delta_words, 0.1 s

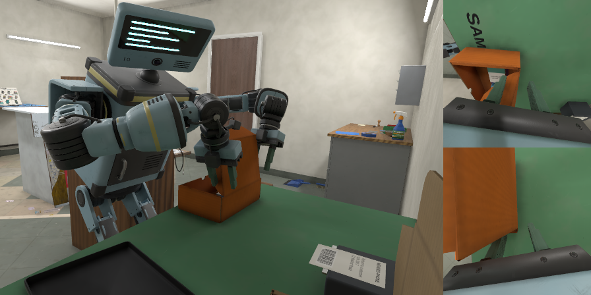R 16 239 719, 19 93 32, 91 -4 -42, 45. L 138 239 906, -21 93 -31, 74 -5 -67, 45. Base. Camera 358, 1 20 98, 100 -4 0

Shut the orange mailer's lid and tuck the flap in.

R right 1 tipaway 0 close 1 L right 1 near 2 tipaway 0 close 1 B500500500
